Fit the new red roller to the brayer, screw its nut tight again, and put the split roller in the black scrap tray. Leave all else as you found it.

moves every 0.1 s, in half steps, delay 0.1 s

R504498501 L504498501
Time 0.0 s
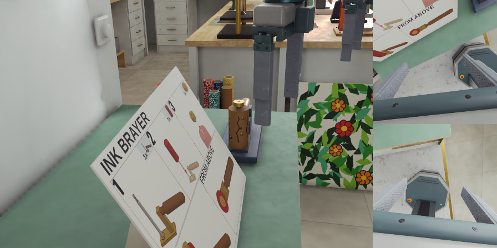C524 R607566509500600500552500585128e647512583 L536561404500600500552500585128e576512331

B503499505
B510497517
B520495534
B529494549
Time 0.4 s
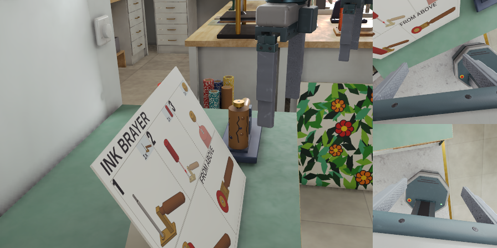C524 R604566508500600500549500587128e643512583 L537561400500600500549500587128e577512330

B536493561
B540492567
B541492569
B539492566
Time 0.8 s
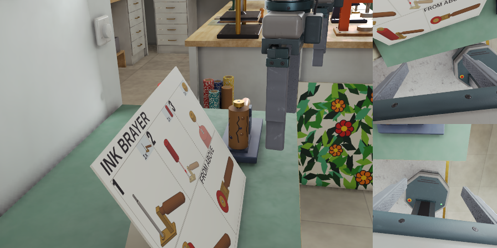C524 R581566501500600500533500594128e609512582 L534561383500600500533500594128e587512321

B534493558
B527494546
B518496530
B507498513
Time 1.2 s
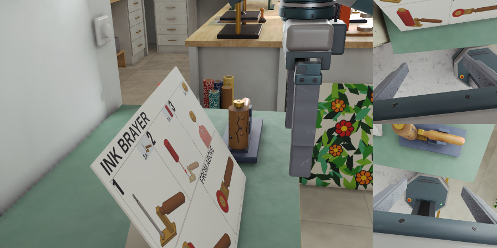C524 R563566491500600500517500598128e576512575 L535561367500600500517500598128e598512314

hold
hold
hold
hold
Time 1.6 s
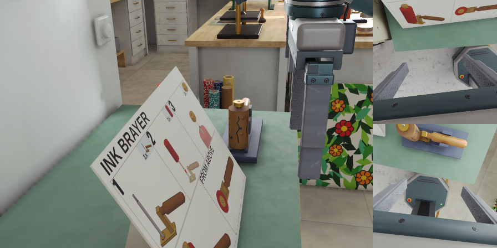C524 R563566490500600500516500599128e571512573 L537561366500600500516500599128e600512313

L498500502
hold
R504498501
hold
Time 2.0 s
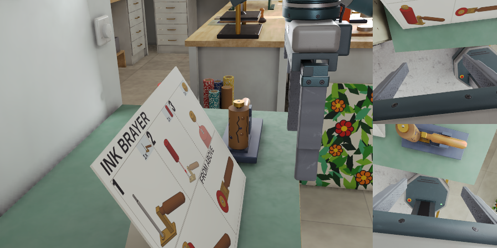C524 R562566490500600500516500599128e571512574 L536561366500600500516500599128e600512313

hold
hold
R498500500500514500497
R495500497500532500490
